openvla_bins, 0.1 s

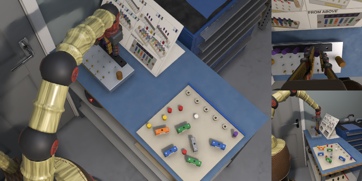R -96 -178 1775, 3 40 92, 68 67 -31, 14. Camera 1658, -3 -40 -92

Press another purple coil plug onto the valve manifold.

128 129 129 128 128 128 0
